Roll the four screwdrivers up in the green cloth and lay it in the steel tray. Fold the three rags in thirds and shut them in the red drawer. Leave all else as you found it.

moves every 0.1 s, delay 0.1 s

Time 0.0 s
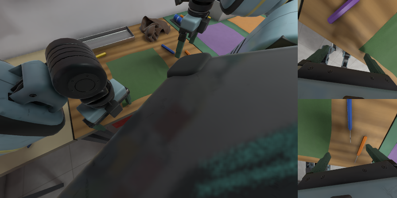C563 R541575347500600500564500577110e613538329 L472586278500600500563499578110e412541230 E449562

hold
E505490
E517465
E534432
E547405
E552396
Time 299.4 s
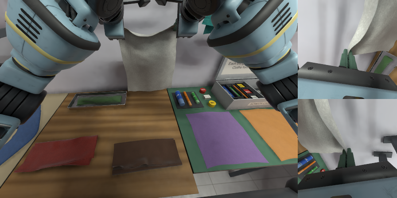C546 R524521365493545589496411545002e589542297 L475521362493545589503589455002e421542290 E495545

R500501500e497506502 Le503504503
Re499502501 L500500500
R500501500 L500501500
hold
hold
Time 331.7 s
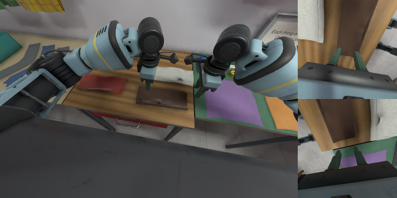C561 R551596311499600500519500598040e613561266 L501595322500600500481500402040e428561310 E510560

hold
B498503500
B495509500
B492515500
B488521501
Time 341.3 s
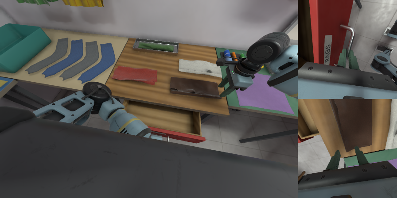C561 R585603317500600500519500598046e627555251 L508642267507590542484543411010e450585298 E510560

L499502481494501501500
L499502481494501500500
L499502483495501500500
L500502487
hold
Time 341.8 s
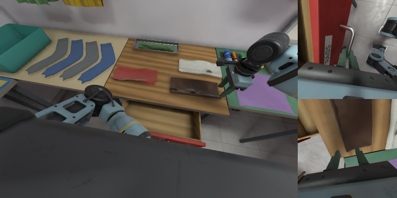C561 R585603317500600500519500598046e627555251 L506642261506592537483538409009e450587296 E510560

hold
hold
L500502488496501500500e502500499
L499502483494501500500
L499502480494501501500
L499502481494501501500
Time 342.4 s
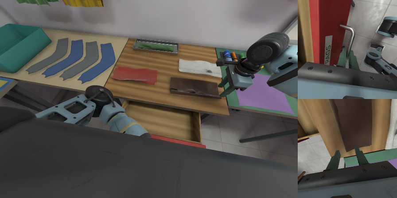C561 R585603317500600500519500598046e627555251 L506642259506594535483535408010e450587296 E510560

L500502486
hold
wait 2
L500502488496501500500
L500502482495501500500
L499502480494501500500
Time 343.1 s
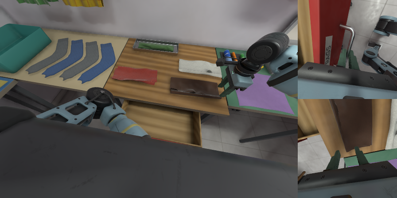C561 R585603317500600500519500598046e627555251 L505642255505595532483532407009e451589295 E510560

L499502481494501500500
L500502486
hold
hold
L501502495498501500510
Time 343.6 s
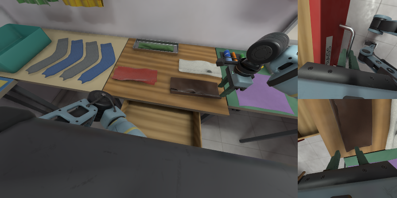C561 R585603317500600500519500598046e627555251 L504642251504596528482528406009e451591293 E510560

L500502497499501500512
L500501497
L500497500
L499490499e506490506
L499483497499500499500e513482510
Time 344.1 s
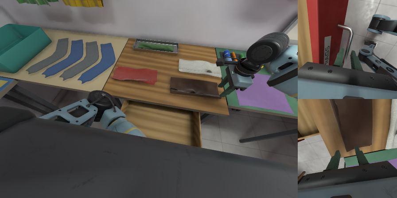C561 R585603317500600500519500598046e627555251 L504642250505596527482527406021e451591293 E510560

L499476495e519474513
L499471495498500500505e520469514
L501470501497500501500e517462516
L502472508496500501507e509456518
L502473515496500501500e501452520
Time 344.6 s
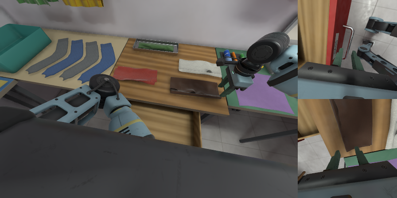C561 R585603317500600500519500598046e627555251 L504627249505597524482524405029e460577300 E510560

L503473519495500502503e491458518
L505475523495500502500e483470514
L507476527496500501503
L509478532496500501500
L512478536496500501503
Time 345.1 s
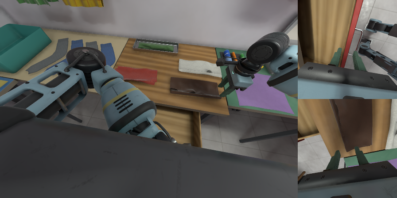C561 R585603317500600500519500598046e627555251 L507613261503599516481516403035e455557309 E510560

L513480538496500500500
L514483538497500500500
L514487538497500501500
L514491537498500501503
L513495535498499500500
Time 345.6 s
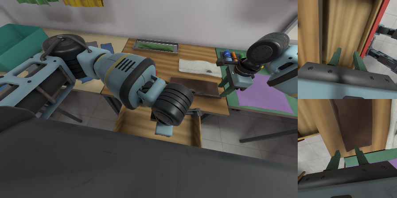C561 R585603317500600500519500598046e627555251 L514604281501600509481509402041e446550312 E510560

R500500501 L513497533498500500500
R499501502 L514499533498500500500
R499502502 L515499533498500500500
R500503502 L515499532e509496499
R500503503 L515499531499500501503e510494499
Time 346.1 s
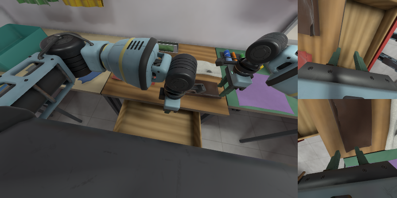C561 R585604317500600500519500598046e627555252 L522603299501600505481505402041e445549312 E510560

R500503503 L514499531499500501500
R500503503500500500497 L514500529498500500500
R500503503 L513500528
R499503503 L512500526499500500500
R499503503 L511502524
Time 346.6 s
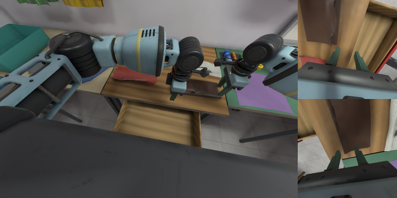C561 R585606319500600500519500598043e626556253 L530602316500600501481501402044e453548310 E510560

R500504503 L510504522
R500505503 L509507522500500500500
R500505503 L508508521
R500505502 L508511519499500500500
R501505502 L507511517
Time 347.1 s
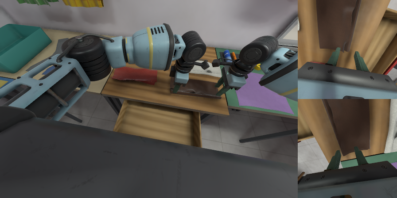C561 R585608321500600500519500598043e625557254 L535606326500600500481500402044e459549309 E510560

R501504502 L504507510
hold
L500500500
hold
R499500500500500500504 L501501500500500500503
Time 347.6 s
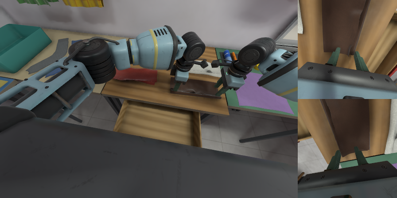C561 R585609321500600500519500598043e625557254 L536608330500600500481500402044e463550307 E510560

R498504502 L502504501501500500500
R497507504500500500505 L504507501
R497508504 L504508501501500499500
R497507503 L503508502
R498507502 L501507501501500500500
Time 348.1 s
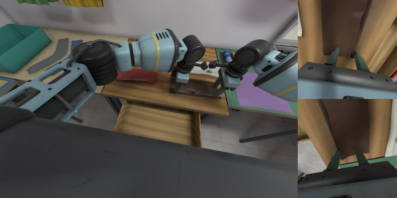C561 R584612323500600500519500598048e624558255 L538611330501600501481501402047e464552307 E510560

R500507501 L501506500
R501506500 L500506499e500500500
R500505500 L500506500e500499500
R500504500
hold
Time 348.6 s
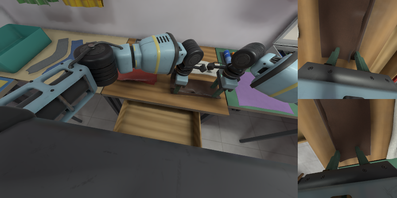C561 R583614323500600500519500598048e623560256 L538614331500600502481502402047e465552306 E510560

hold
hold
R500502500 L500502500
R500504500 L500504500
R500506500 L500505500
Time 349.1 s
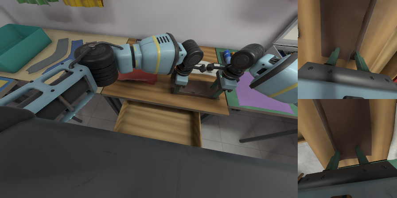C561 R583615323500600500519500598048e623560255 L538615331500600502481502402047e465552306 E510560

R500505500 L500505500
R500503500
hold
hold
hold
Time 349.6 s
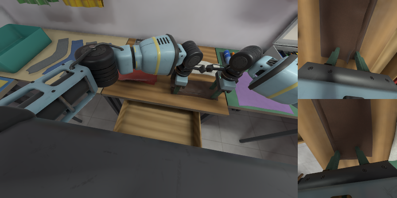C561 R583617323500600500519500598048e623561255 L538615331500600502481502402047e465553306 E510560

R500503500
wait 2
R500503500500500500496 L500504500500500500496
R500503501 L500504501
R501503502499500500494 L500504502500500500494
R501503503e499497502 L500504503
R501503503500500500495 L500504503500500500496
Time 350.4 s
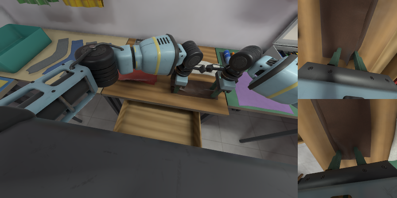C561 R583617324500600500519500598039e623561256 L538615331500600503481503402038e465553306 E510560

R501503503 L501504503
R501503503500500500496 L500504503500500500495
R501503503 L500504504
R501503503500500500495 L500504504500499500495
R502503504 L500504504
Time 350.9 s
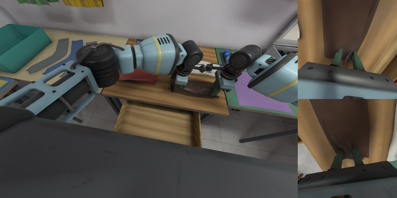C561 R583617325500600500519500598026e622560257 L538615333500600503481503402025e466553306 E510560

R502503504500500500495 L500504503500500500496
L500504504
R501503503500500500496 L500504504501500500495
R501503504 L500504504
R502503504500500500495 L500504504500500500495
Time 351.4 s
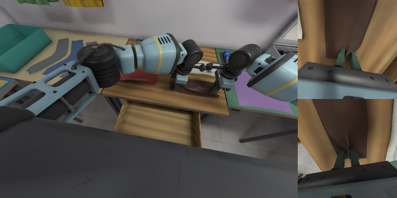C561 R584617326500600500519500598017e622560258 L539615334501600504481504402017e466553306 E510560

R502503503 L500504504
R501503503500500500494 L500504504500500500494
R501503504500500500494 L500504505500500500494
R501504505 L500504505
L500504504
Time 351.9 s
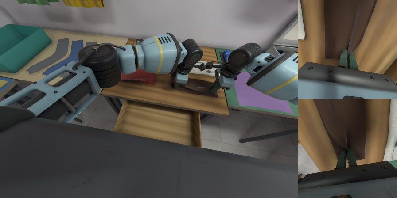C561 R584616328500600500519500598008e621560259 L539615335501600504481504402005e468553306 E510560

hold
hold
hold
hold
R501504500500500499506 L499504499500500500509
R501504498500500499512 L498504497500500500514
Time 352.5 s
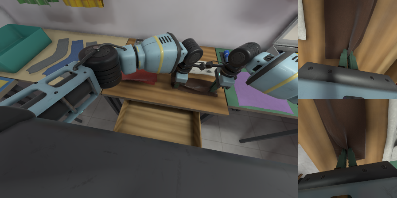C561 R584616328500600500519500598008e620560259 L539615336501600504481504402006e468553305 E510560

R501504497 L498504497
R500503496500501500506 L499504497500500500505
R500503496 L499504496
R500503496499500500505 L499505496499500500506
R500503496 L499505497
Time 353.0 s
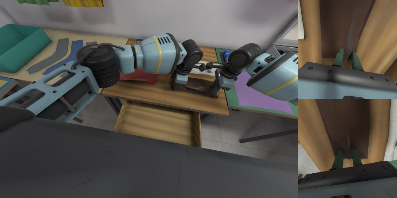C561 R584617327500600501519499598030e621560258 L539615334501600505481505402029e466553306 E510560

R500503496499500500506 L498505497499499501506
R500503496 L498505496499499501500
R500503496500500500505 L499505496499500500506
R500503496 L499504496
R500503496499500500506 L499505496499500500506
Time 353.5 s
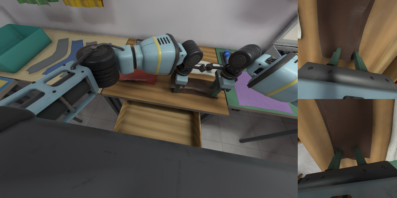C561 R584617325501600501519499598040e622560257 L538615333501600504481504402040e466553306 E510560

R499503496 L499505496
R499503496 L499504496
R500503497 L499504497499500500500
hold
hold
